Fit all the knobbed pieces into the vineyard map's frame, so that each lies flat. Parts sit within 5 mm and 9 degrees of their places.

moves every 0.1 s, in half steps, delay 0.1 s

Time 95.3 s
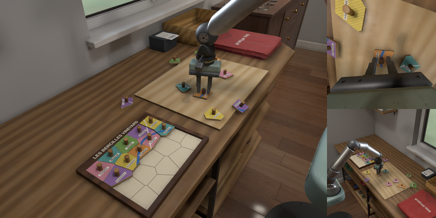C536 R531633455501600500405500531027e592518421

hold
hold
hold
R500486500
R499470498
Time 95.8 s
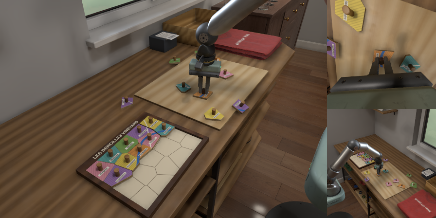C536 R531633455501600500405501531013e592518420

R497458493
R491454484
R477462462500502500500
R463478438500504500500
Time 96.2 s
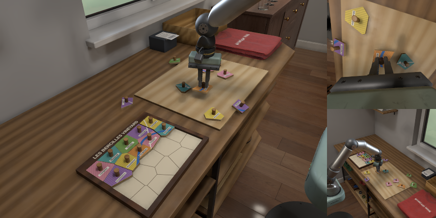C536 R529623452500600500405500531013e595514417

R451492416500504500500
R445498406
R441500401500502500500
R440500400500504500500
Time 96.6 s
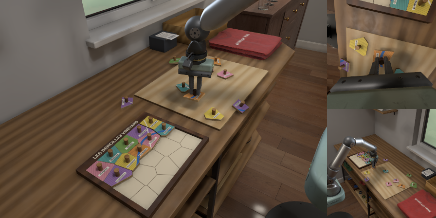C536 R518622433500600500406500533013e590513410

R442500399
R442500399498502501500
R442502399498504501500
R441500401
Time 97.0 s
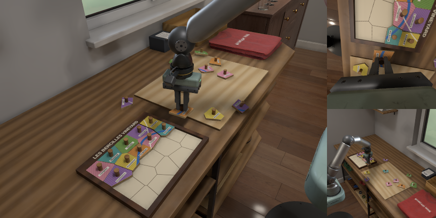C536 R505622411500600500407500535013e582515402

R440500400500502500500
R440500400500502500500
R442500399500504500500
R442500401
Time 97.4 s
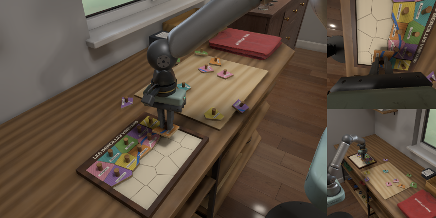C536 R492622388501600500407501538013e572519394

R441500401499502503500
R441500401499504503500
R442500401
R443502403500502500500
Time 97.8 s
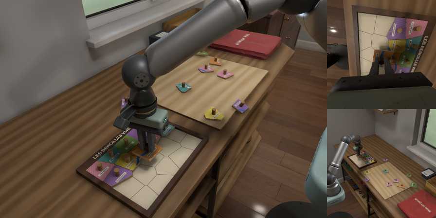C536 R479622366500600500408500540013e562527384

R452506418500502500500
R464514437500502500500
R478522464
R489530485501502502500
